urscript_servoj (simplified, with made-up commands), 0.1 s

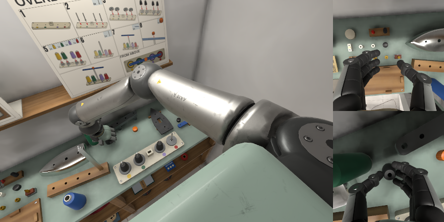R joints 83 -6 -122 61 -58 -8 -94, 609 21 44, 26 -7 -96, -25 -97 1, 26, tips 0 -21 144, 23 16 145, 0 24 147, -23 17 145. L joints 95 69 -115 97 -53 -6 -162, 561 440 151, 29 -4 -95, -14 -99 0, 39, tips 0 29 145, 23 -28 146, 0 -28 146, -23 -28 147. Torso joints 833. Base. Camera 120 -38 754, 53 -34 -78, -54 -84 0
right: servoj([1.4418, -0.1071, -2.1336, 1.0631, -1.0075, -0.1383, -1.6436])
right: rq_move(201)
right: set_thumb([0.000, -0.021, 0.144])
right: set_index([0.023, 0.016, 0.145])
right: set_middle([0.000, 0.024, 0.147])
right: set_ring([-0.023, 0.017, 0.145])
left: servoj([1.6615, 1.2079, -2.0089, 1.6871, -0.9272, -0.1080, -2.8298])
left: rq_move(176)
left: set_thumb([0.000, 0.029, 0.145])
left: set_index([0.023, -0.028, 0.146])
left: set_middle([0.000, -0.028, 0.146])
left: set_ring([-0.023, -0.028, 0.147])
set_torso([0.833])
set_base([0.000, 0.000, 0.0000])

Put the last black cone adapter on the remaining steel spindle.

right: servoj([1.4930, -0.0456, -2.1054, 1.1913, -1.0487, -0.1715, -1.5840])
right: rq_move(232)
right: set_thumb([0.000, -0.014, 0.142])
right: set_middle([0.000, 0.014, 0.145])
left: servoj([1.6623, 1.2085, -2.0087, 1.6897, -0.9284, -0.1097, -2.8283])
left: rq_move(174)
left: set_ring([-0.023, -0.027, 0.147])
set_base([0.000, 0.000, 0.0002])
